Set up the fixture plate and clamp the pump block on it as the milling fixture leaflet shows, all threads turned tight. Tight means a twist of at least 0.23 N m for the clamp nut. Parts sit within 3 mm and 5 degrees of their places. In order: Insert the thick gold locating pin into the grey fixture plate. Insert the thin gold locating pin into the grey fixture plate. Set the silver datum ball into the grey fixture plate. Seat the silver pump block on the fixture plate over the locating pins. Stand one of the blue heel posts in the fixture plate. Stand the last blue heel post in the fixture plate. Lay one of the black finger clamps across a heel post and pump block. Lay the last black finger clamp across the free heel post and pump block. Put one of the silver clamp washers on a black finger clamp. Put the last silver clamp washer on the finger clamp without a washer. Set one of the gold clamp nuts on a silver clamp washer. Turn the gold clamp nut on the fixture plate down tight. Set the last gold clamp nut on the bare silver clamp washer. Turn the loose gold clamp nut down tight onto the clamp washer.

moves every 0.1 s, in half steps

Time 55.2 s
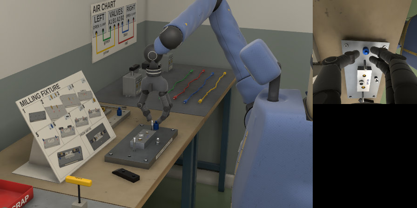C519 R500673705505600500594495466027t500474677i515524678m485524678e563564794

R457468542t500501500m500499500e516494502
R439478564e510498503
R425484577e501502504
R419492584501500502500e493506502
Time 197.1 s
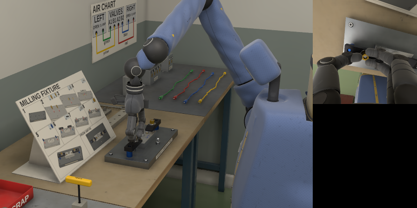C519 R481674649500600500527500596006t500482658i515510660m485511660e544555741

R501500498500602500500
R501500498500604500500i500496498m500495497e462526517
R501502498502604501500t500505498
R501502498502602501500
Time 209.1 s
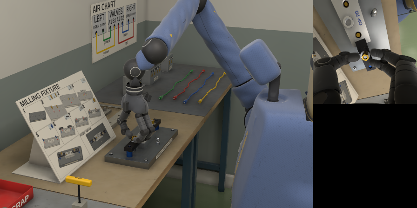C519 R481675649501600501579500438025t500476659i515523660m485523660e538560745

R501498496500398500500
R501496496500398500500e533476478
R501498496500398500500
R501498496499398502500
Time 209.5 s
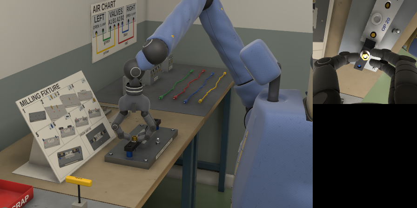C519 R481675649501600501599499510025t500476659i515523660m485523660e545554740

R501498496499396502500e533478476
R503498497500396500500
R503496497500398500500
R502498499500398500500e535482472
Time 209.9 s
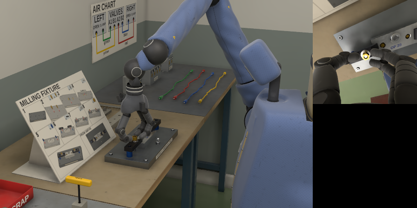C519 R481675649500600501564499577025t500476659i515523660m485523660e552550734

R502498499500398500500
R503496497500398500500
R502496499500396500500e534482468
R502498499500396500500
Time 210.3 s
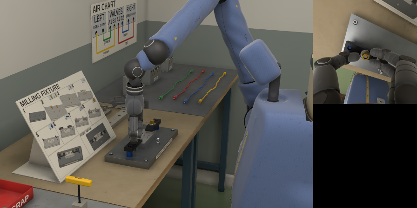C519 R482675649500600501492499600025t500476659i515523660m485523660e561546727

R502498499500394500500e535486464
R502498499500394500500
R502498499500394500500e533488461
R502498499498402499500
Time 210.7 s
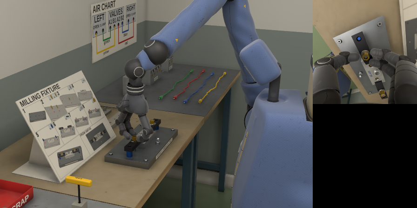C519 R482675649500600501423499564025t500476659i515523660m485523660e569543718

R502498499500422500500e502498501
R502498501500448500500e484506521
R500498500500476500500
hold
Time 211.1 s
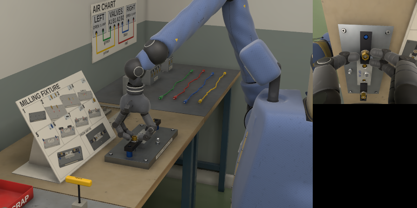C519 R482675650500600501407500536025t500476659i515523660m485523660e569543719

hold
hold
R502498499500498500500t500506500i500495500m500495500e489502509
R502498499500494500500e483504516
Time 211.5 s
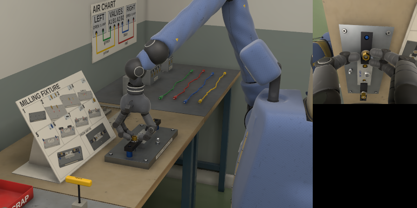C519 R482675649500600501406500535020t500478659i515521660m485521660e568543720

Rm500495500e483506516
Rt500503500i500495500m500495500e484506514
Rt500503500i500495500m500495500e483506516
Rm500495500e481508516
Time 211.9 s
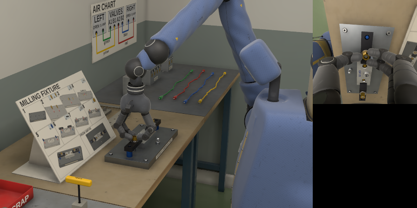C519 R482675649500600501406500534010t500483659i515515660m485515660e565544723

R501500498t500504500i500495500m500495500e481508516
R501500498500508500500t500499500i500495500m500495500e475510522
R501498498500544500500i500495500m500495500e451522545
R499500498500580500500i500495500m500500499
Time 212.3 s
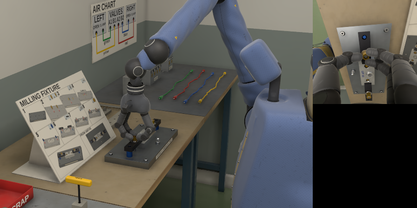C519 R482675649500600500416500554006t500482659i515511661m485511661e559546730

R501500498500598500500t500502499i500499499m500499499
R503498495502604501500t500505498m500498499
R501498496502604501500t500507497i500498498m500496498
R501500498500604500500
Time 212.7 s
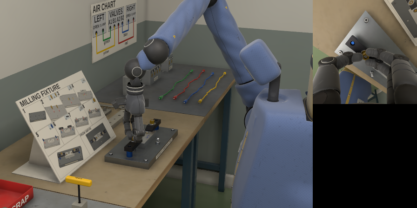C519 R482675649500600501477499597005t500484659i515511660m485511660e550551737

R501500498500604500500i500495497m500495497
R501500498500604500500i500496498m500495498e464524519
R501500498500604500500
R501500498500604500500
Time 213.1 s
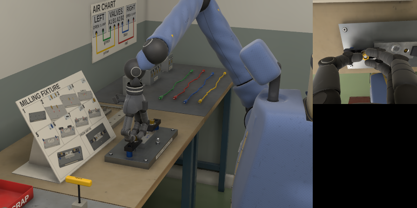C519 R481675649500600500552500585004t500483659i515510660m485510660e542557742

R501500498500604500500e464528517
R501500498500602500500
R501502498500600500500
R500502500500598500500e467526514
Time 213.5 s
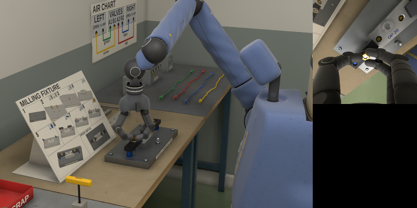C519 R481675649500600500597500526004t500483659i515510660m485510660e534563747

R502502499502598501500
R502502499502596501500e477520508
R502500499500590500500e486514507
R502500501500586500500
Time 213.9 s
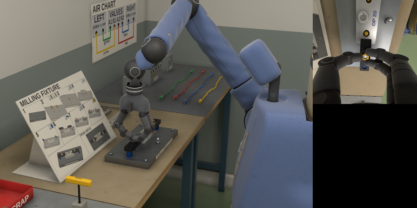C519 R481675649500600501591500458004t500483659i515510660m485510660e530566749

R502500501500590500500e478520511
R502502499500596500500
R502502499500598500500
R502500499500598500500e475524508
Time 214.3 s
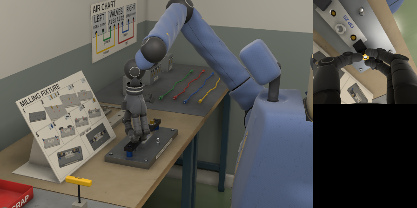C519 R481675650500600500541500409004t500483659i515510660m485510660e525572752

R502500499502598501500
R503502497502600501500
R503502497500600500500e475526508
R502500499500598500500
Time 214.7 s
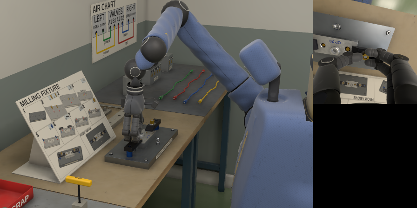C519 R482675650500600500468500405004t500484659i515510660m485510660e520576753

R502500499500598500500e478524504
R503500497500588500500e492508500
R503500497500570500500e517482492
R503500497500546500500e523474490
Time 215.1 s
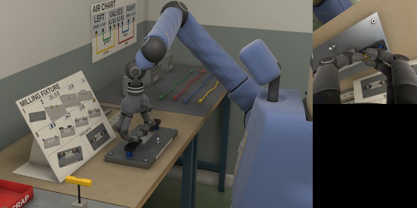C519 R482675650500600501421500439004t500484659i515510660m485510660e520577753

hold
hold
hold
R501500496500500500500t500503499i500498499m500497499e507492498
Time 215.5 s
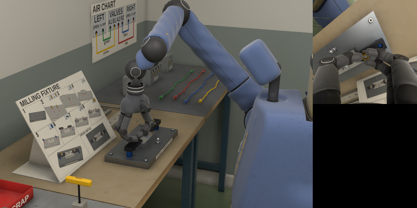C519 R482675650500600501418500443004t500484659i515510660m485510660e521575753

Rt500501500i500499500m500499500e514486493
Rt500499500i500502500m500502500e514484493
R501500498501492498500t500497500i500503500m500503500e514486493
R501500498500458500500t500496500i500505500m500505500e519482493
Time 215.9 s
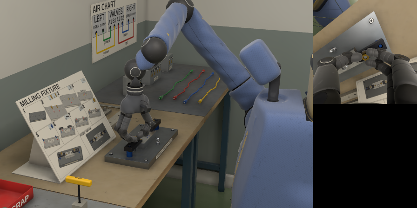C519 R482676649500600501421501439008t500481659i515512660m485512660e525571751

R501500498500424500500t500492500i500511500m500511500
R502498499500410500500t500491500m500510500e523478492
R500498500500410500500t500494500
R501496498500414500500t500500499e509492498
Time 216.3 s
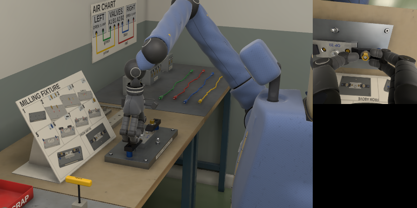C519 R482676650500600501475501403026t500473659i515522660m485522660e530566749

R501498498500410500500
R499498498500404500500t500503500
R501498496500402500500e527476485
R501498496500402500500
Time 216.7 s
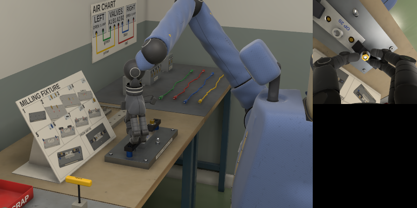C519 R482676650501600501544500410024t500476659i515523660m485523660e534563747

R501498496500400500500
R501498498500400500500e528478481
R501498498499400502500
R501496496499400502500e532476480
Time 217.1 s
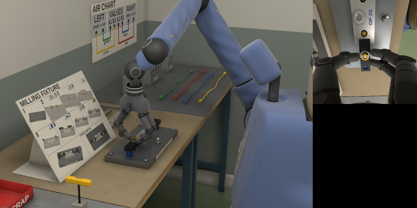C519 R481676649500600500594500465024t500476659i515523660m485523660e540558743

R501498498500398500500
R501498496502396501500
R501498496500396500500e534478474
R503498497500410500500
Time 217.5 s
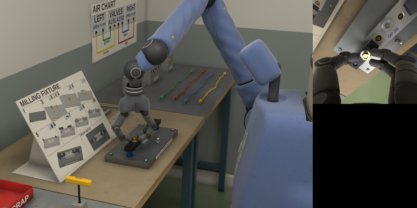C519 R481676649501600501592499540024t500476659i515523660m485523660e548553737

R502498499499432502500
R501498498499458502500
hold
hold
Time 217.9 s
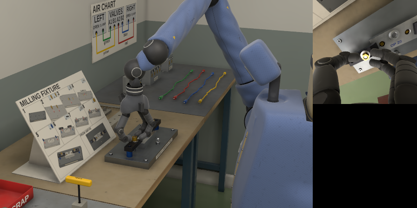C519 R481676649500600501578500562024t500476659i515523660m485523660e551551735

R502498499500500500500m500499500
Rt500505500i500495500m500495500
R502496499
Rm500495500
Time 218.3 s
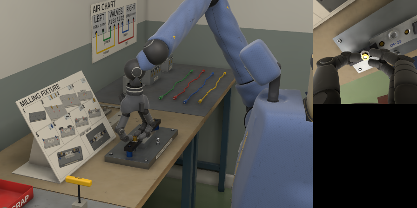C519 R481675649500600501578500562016t500480659i515519660m485519660e551551736

Rt500503500i500495500m500495500
Rt500503500i500495500m500495500
Rt500503500m500495500
Rt500498500i500495500m500495500
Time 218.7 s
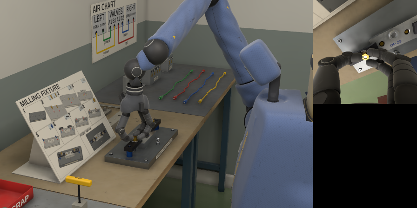C519 R481675649500600501578500562009t500482659i515514660m485513660e551551736

R502498499500508500500i500495500m500495500
R502500499500544500500i500495500m500495500e483508510
R501500498500582500500i500495500m500495500
R499500498500598500500t500503499i500500499m500499499e462524525
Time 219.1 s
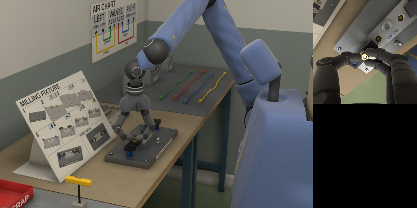C519 R482675649500600500597500526007t500480659i515510660m485509661e548552738

R499500498500602500500t500505498i500499499m500498498
R501502498500602500500t500507497i500498498m500497497e463526521
R500500500500602500500i500497498
R502500501500602500500i500496498m500495498e466526520
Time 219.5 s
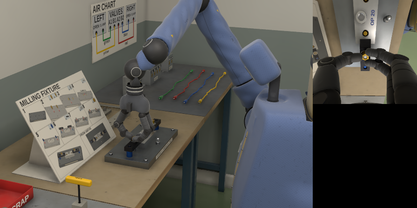C519 R481676649500600500588500452005t500483658i515510660m485510660e541558743

R502500499501600498500
R502500499500600500500m500495498e467526516
R502500499500602500500
R502500499500602500500e468526512
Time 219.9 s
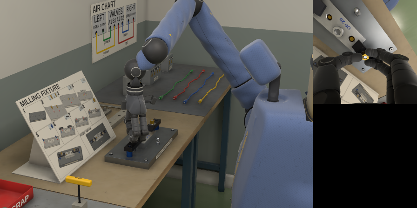C519 R481676649500600500531500405005t500483658i515510659m485510660e534563748

R502500499501600498500
R504500499500600500500e470526511
R504500499500602500500
R504500499500600500500e471526509
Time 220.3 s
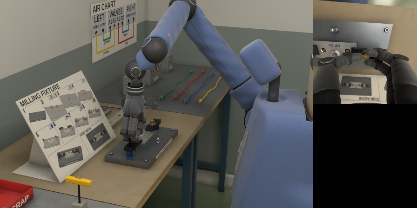C519 R482676650500600500457500410005t500483658i515510660m485510660e528569751

R503500497501598498500
R503498497501590498500e476524504
R503498497500572500500
R503498497502550501500
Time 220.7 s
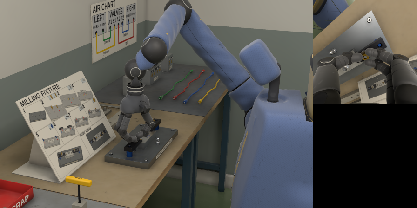C519 R482675650500600500413500450005t500483658i515510660m485510660e523573752

R502498499500524500500
hold
R502500499500500500500
Ri500496498
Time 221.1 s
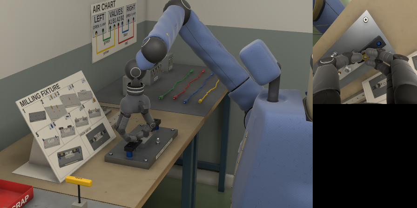C519 R482676649500600501410500456005t500483658i515510660m485510660e522574752

Rt500503499i500497499m500497499
Rt500501500i500499500m500499500
Rt500499500i500501500m500501500
Rt500497500i500503500m500503500
R501500498501490498500t500496500i500504500m500504500
R497498497501452498500t500494500i500508500m500508500e510488494
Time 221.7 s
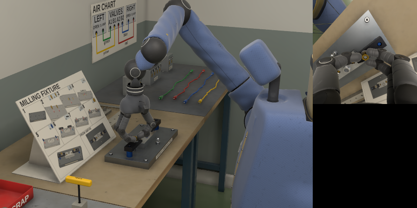C519 R482676650501600501414501449011t500480659i515513660m485513660e522574752

R494498498500418500500t500494500i500512500m500513500
R495498497499404502500t500497500m500513500e522478489
R495498497500402500500i500505500m500506500
R497496495500400500500m500501500e523476483
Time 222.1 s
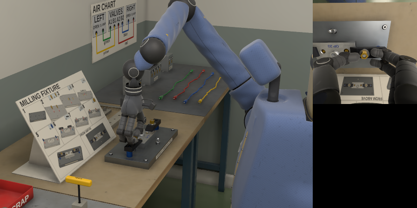C519 R480676649501600501468501405026t500475658i515523660m485524660e527569750

R497498495500400500500m500498500
R500498494500400500500e526476482
R502498494500402500500
R503498495499416502500
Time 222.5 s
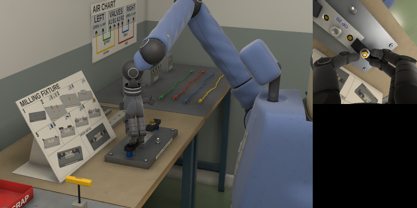C519 R480676648501600501540500408025t500476659i515523660m485523660e533564746

R503498495499438502500e518484488
R501498496500464500500
R501498496500486500500
hold
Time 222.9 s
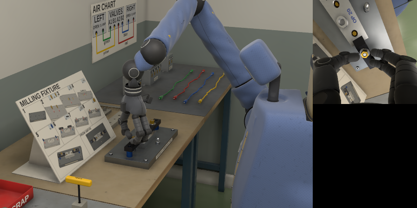C519 R480676648500600501560500420025t500476659i515523660m485523660e535561744

hold
R503496497500492500500t500501500i500499500m500498500
R501496496500484500500t500505500i500495500m500495500
Rm500495500
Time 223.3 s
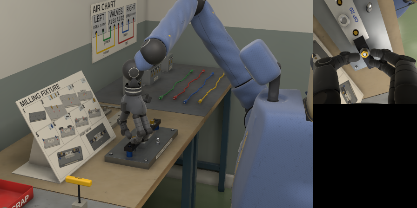C519 R480675648500600500565500424020t500478659i515521660m485520660e536561744

Rt500504500i500495500m500495500
Rt500503500i500495500m500495500
Rt500503500i500495500m500495500
Rt500503500i500495500m500495500
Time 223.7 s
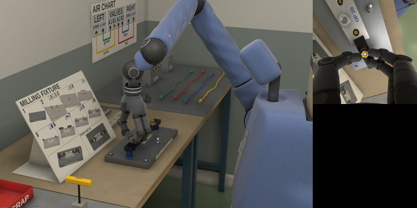C519 R480675648500600500565500424011t500482659i515516660m485514660e536561744

Rt500504500i500501500m500495500
Rt500499500i500501500m500495500
R501500498502504501500m500495500
R501500498502520501500t500503498i500496499m500498499
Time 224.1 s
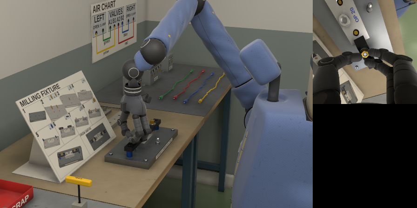C519 R480676648500600501563501422009t500482659i515517661m485509660e536561744

R500498500500538500500t500509495i500491496m500495496
R499498502500548500500t500513493i500489495m500493495
R499498502500550500500m500495496e485514510
R502500501500550500500i500488494m500497498
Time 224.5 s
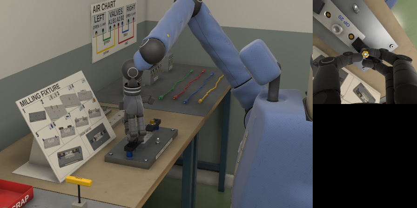C519 R480675649500600500532500405003t500484659i515517661m485503656e533564746

R502500499500550500500t500510494
R502500499500550500500t500507495i500490495m500502501e484514506
R502502499502550501500t500509494i500489494m500501501
R502502499502550501500t500511493i500488493m500499500
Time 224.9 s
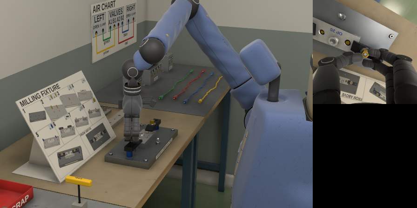C519 R480676650500600501496501400004t500484659i515517661m485504656e530566748

R502502499500550500500t500512492i500487493m500497499
R502500499500552500500t500514491i500485492m500496498e485514510
R502500499500552500500t500515491m500497498
R502500499500552500500
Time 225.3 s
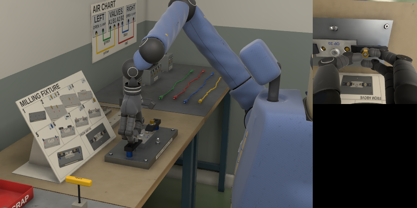C519 R480676650500600500459501409002t500484658i515517661m485500654e527569750

R502500499500548500500t500516491i500482492m500497499
R501502496502530501500
hold
hold
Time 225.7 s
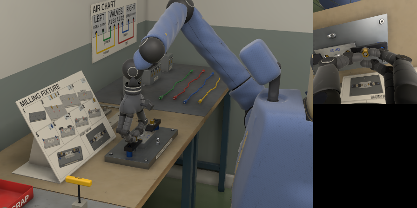C519 R480675651500600501444501417001t500484659i515517661m485499654e525571751

R501502496500510500500e499502502
R501502496500518500500
R501502496500520500500
R501502496502520501500
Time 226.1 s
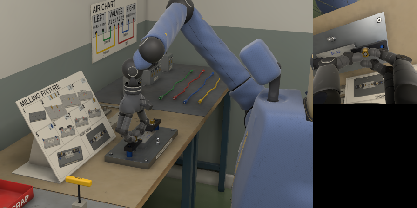C519 R480675651501600500435501424001t500484659i515517661m485499654e525571752

R501502496501520502500
R502502494501518502500
R501502496500512500500
hold
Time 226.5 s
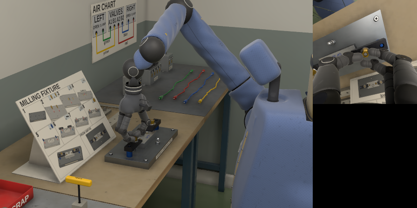C519 R480675651501600500428501430001t500484659i515517662m485499654e524572752

hold
R500502494t500508496i500491496m500499500
Rt500501500i500499500m500499500
R500500494t500498500i500501500m500502500
R499496496t500497500i500503500m500503500
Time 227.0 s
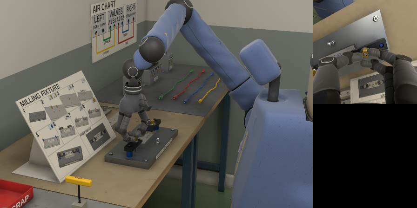C519 R480675651501600500428501431003t500482660i515517661m485499655e524572752

R501482496t500496499i500505500m500505500
R503462497t500493499i500508500m500514502
R506434502t500486500i500514499m500522504e536468495
R512412508t500482503i500520508m500530508e551456495
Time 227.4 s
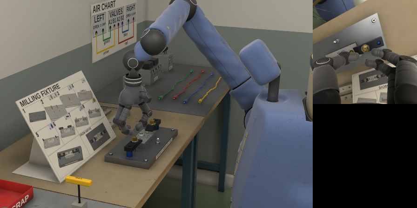C519 R481665651500600500428500431027t500472659i515528661m485515657e528569752

R521398516t500484507i500515509m500528512e561454504
R527396524t500490507i500510507m500520510e568454508
R530410527500500500500e584446502
R527428522m500504502e593442494
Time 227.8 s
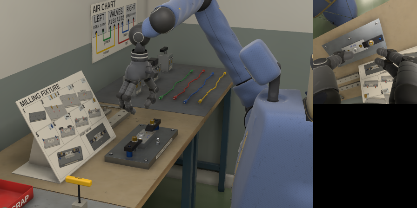C519 R486645657500600500428500431058t500459667i515541670m485539668e544558753

R521450514e573456489
R512468509e548474492
R505482505
R503490503t500499500
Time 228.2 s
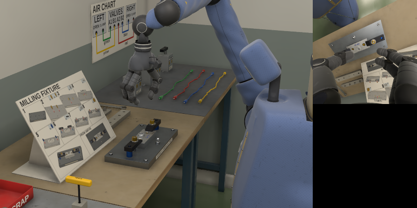C519 R488639659500600500428500431059t500459667i515541670m485540669e556551752

R504494499
hold
R503496497
hold
hold
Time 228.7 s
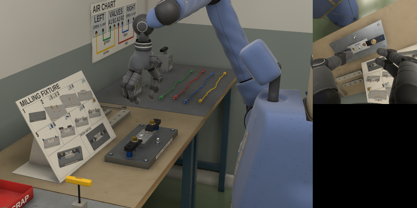C519 R488638659500600500428500431060t500458667i515541670m485540669e557551752

hold
R495510488500488500500t500505495i500492490m500492491
R487524480500474500500t500512491i500488490m500489491
R480538474500452500500t500511492i500489492m500489493e481504478
